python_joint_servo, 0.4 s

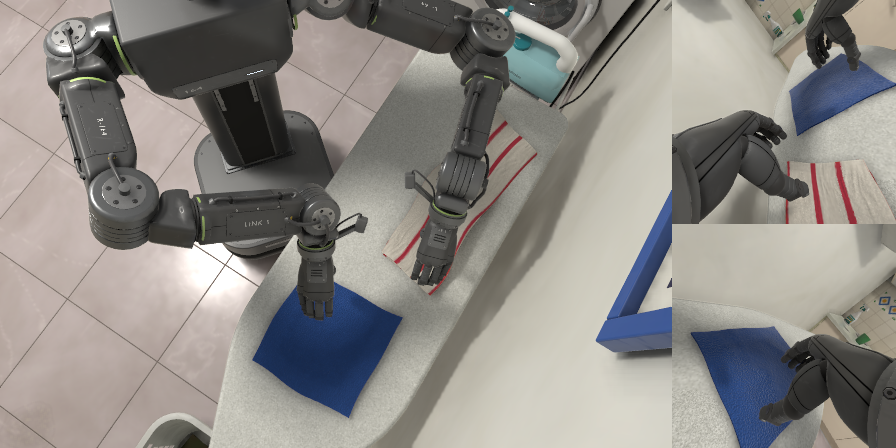R joints 102 1 -113 91 60 -81 118, 544 60 971, 11 1 -99, 94 -34 10, 62, tips 13 2 104, 18 76 105, 3 77 105, -10 77 102, -23 78 91. L joints 48 62 -45 108 72 -58 5, 538 249 978, 6 -7 -100, -84 54 -9, 62, tips 13 -2 105, 17 -76 105, 3 -76 105, -11 -77 103, -24 -78 91. Torso joints 734. Camera 693 37 2003, -25 8 -96, 31 95 -1
right.servo_j([1.773, 0.018, -1.980, 1.582, 1.041, -1.412, 2.054])
right.gripper.move(0.062)
right.move_thumb(0.013, 0.002, 0.104)
right.move_index(0.018, 0.076, 0.105)
right.move_middle(0.003, 0.077, 0.105)
right.move_ring(-0.010, 0.077, 0.102)
right.move_little(-0.023, 0.078, 0.091)
left.servo_j([0.831, 1.087, -0.792, 1.883, 1.265, -1.021, 0.084])
left.gripper.move(0.062)
left.move_thumb(0.013, -0.002, 0.105)
left.move_index(0.017, -0.076, 0.105)
left.move_middle(0.003, -0.076, 0.105)
left.move_ring(-0.011, -0.077, 0.103)
left.move_little(-0.024, -0.078, 0.091)
torso.move(0.734)

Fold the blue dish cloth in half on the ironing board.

right.servo_j([1.830, 0.034, -2.089, 1.571, 1.193, -1.402, 2.243])
right.move_little(-0.024, 0.078, 0.090)
left.servo_j([1.005, 0.708, -0.893, 1.517, 1.244, -1.110, -0.098])
left.gripper.move(0.061)
left.move_middle(0.003, -0.076, 0.106)
left.move_little(-0.023, -0.078, 0.091)
